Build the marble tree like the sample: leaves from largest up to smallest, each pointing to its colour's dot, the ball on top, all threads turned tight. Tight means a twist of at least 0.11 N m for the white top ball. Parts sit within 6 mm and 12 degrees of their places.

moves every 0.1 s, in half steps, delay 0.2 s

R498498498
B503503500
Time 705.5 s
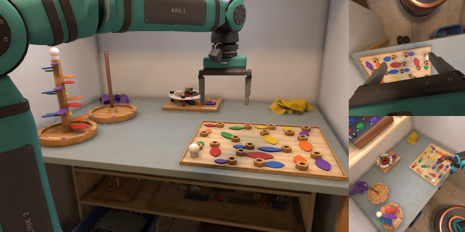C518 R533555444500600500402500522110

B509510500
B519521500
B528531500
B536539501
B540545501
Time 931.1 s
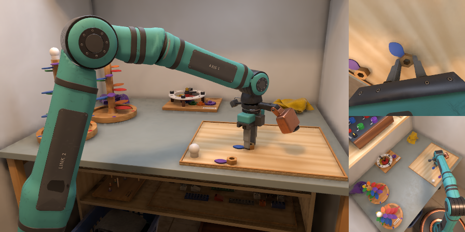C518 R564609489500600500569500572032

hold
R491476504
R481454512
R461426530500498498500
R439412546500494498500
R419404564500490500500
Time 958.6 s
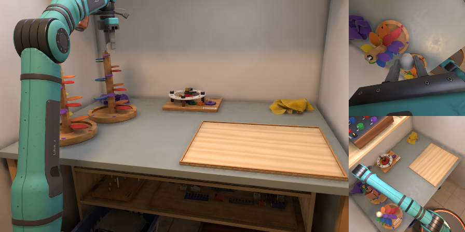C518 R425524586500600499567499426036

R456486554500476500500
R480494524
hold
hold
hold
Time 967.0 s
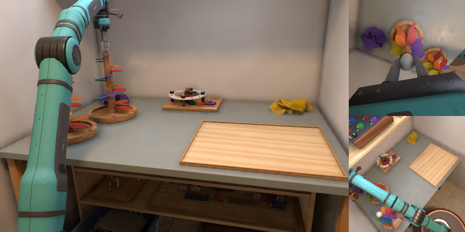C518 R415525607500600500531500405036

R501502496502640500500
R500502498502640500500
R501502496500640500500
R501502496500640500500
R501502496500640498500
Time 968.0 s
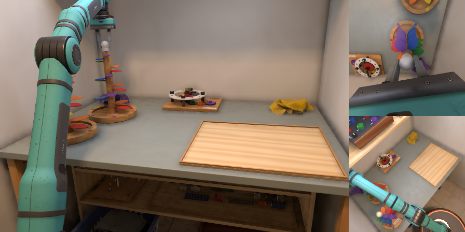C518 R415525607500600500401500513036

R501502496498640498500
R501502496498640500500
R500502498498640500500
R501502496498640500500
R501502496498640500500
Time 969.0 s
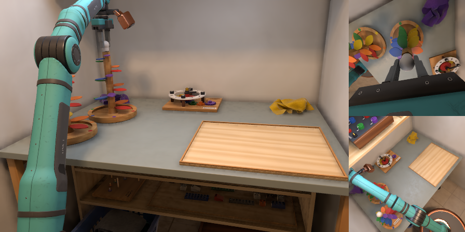C518 R415525607500600501544500590036

hold
R501502496
R501502496498500500510
R501502496498500500509
hold
hold
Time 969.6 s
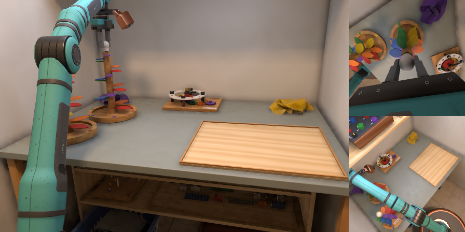C518 R415525607500600501547500588036

R500496498500478502500
R500494498500434502500
R500494498500394500500
R500494498500370500500
R500496498502362500500
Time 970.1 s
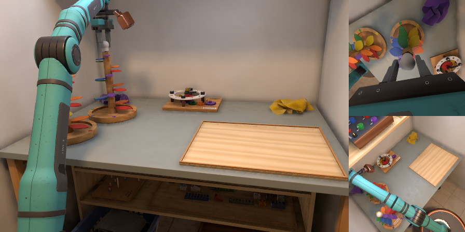C518 R415525607500600500537501593045

R501496496502360500500
R503496497502362500500
R501496496500362500500
R500498498500362500500
R500498498500362500500
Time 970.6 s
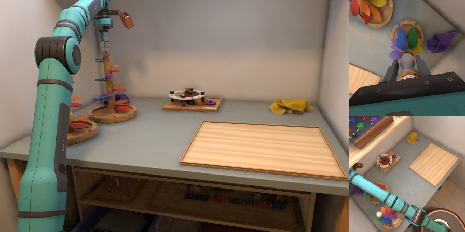C518 R415525607500600500444500583045

R501496496502362500500
R503496497502362500500
R502498498500360500500
R502498498500360500500
R500498498500362502500
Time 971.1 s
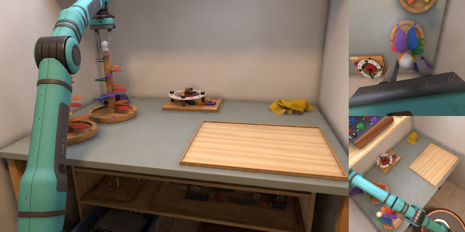C518 R415525607501600500400501498045

R501498496500362502500
R501498496500362502500
R500498498500362500500
R500498498500362500500
R500496498500362500500
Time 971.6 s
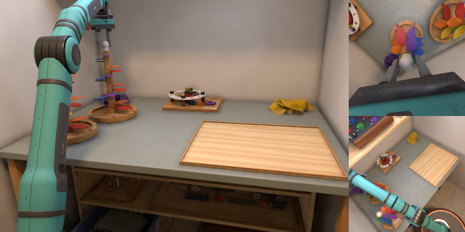C518 R415525607500600500448500414045

R500498498500374500500
R500496498498394500500
R500498498498426500500
R501498496498456500485
R501498496500480500500
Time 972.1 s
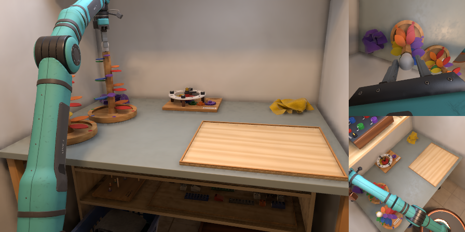C518 R415525607500600501539501408045

hold
hold
R501498496500502500500
R501498496500532500500
R501502496500576500500
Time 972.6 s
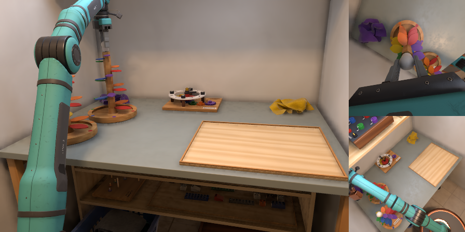C518 R415525607500600500557500418036

R501502496500616500500
R501502496500636500500
R501502496500640500500
R501502496500642500500
R501502496500642500500
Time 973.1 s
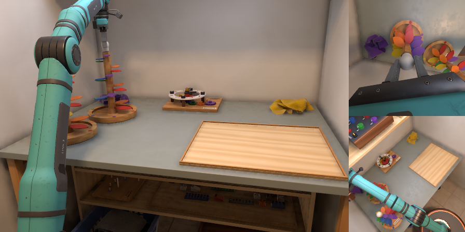C518 R415525607500600500508500400036

R501502496500642500500
R501502496500642500500
R501502496500642500500
R501502496500642500500
R501502496500640500500
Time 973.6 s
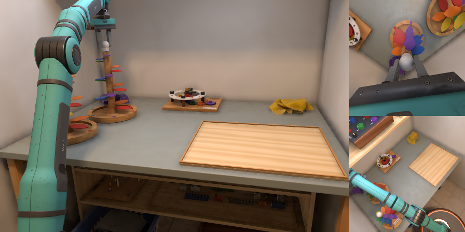C518 R415525607500600500420500440036

R499502496500640500500
R499502496500642500500
R499502496500642500500
R499502496498642500500
R499502496498642500500
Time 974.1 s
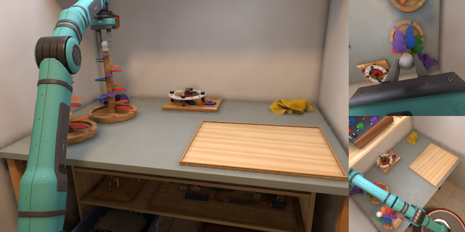C518 R415525607500600500406500535036

R499502496498642500500
R501502496498642500500
R501502496500642500500
R501502496498640500500
R499502496498610500500
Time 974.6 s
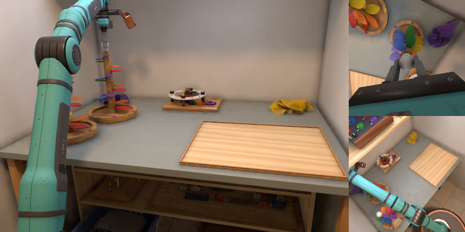C518 R415525607500600500480500598036

R499502496498566500500
hold
hold
hold
R499502496500502500510
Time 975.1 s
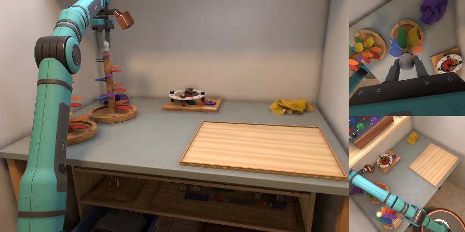C518 R415525607500600500546500589036

R499502496500502500509
hold
hold
R502496498500498500500
R502496498500468500500
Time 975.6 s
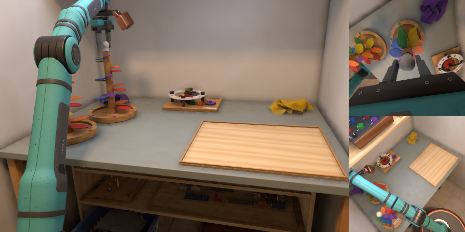C518 R415526607500600500547500588045

R500494498500424500500
R501494496500386500500
R501494496500368500500
R501496496500362500500
R500496498500362500500
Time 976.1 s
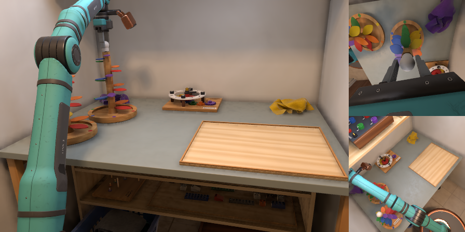C518 R415525607500600500506500600045

R500498498500362500500
R500498498500362500500
R501498496500362500500
R501496496500360500500
R501496496502362502500
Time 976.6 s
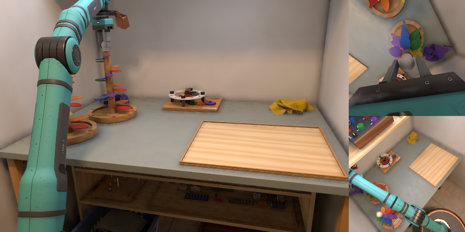C518 R415525607501600499420501559045

R502496498500362502500
R502498498500362502500
R502498498500362500500
R500498498500362500500
R501496496500362500500
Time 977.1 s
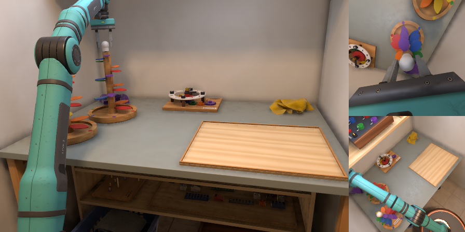C518 R415525607501600499407500464045

R501498496500360502500
R500498498500360502500
R500498498500362502500
R500496498500364500500
R500498498500378500500
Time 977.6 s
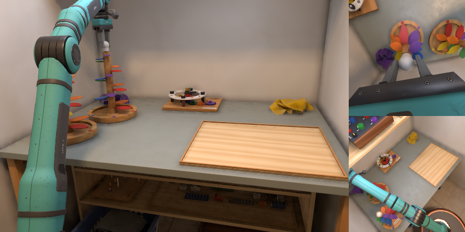C518 R415525607500600500480500402045

R501496496500398500500
R501498496500432500500
R501498496500462500485
hold
hold
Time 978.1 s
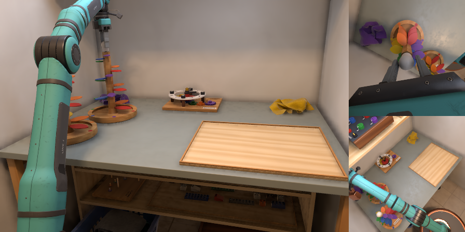C518 R415525607500600501553501415043

hold
R503498497500504500500
R503500497500540500500
R503502497500584500500
R500502498500620500500
R500502498500636500500
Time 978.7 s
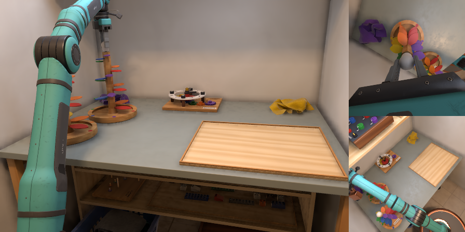C518 R415525607500600501552501415036

R501502496500640500500
R501502496500640500500
R501502496500640500500
R501502496500640500500
R501502496500640500500
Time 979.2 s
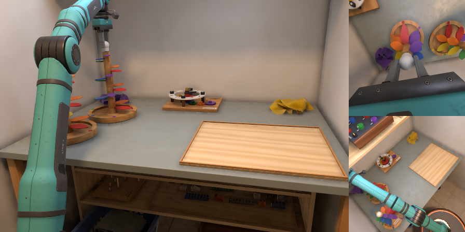C518 R415525607500600500464501407036

R501502496500640500500
R501502496500640500500
R501502496500642500500
R501502496500642500500
R499502496500642500500
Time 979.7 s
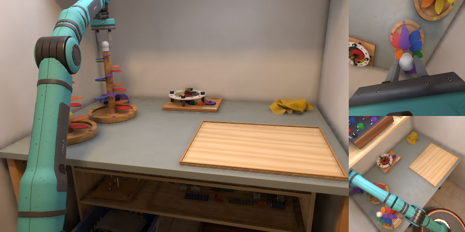C518 R415525607500600500402500480036

R499502496500640500500
R499502496500640500500
R499504496500640500500
R499504496500640500500
R499504496500640500500
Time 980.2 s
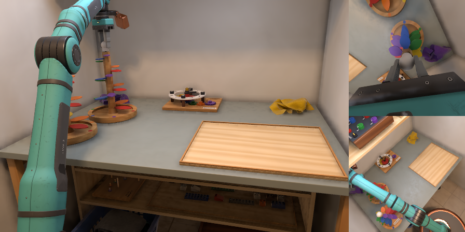C518 R415525607500600500431500572036

R500504498500640500500
R500504498500636500500
R500504498500600500500
R498502498500558500500
hold
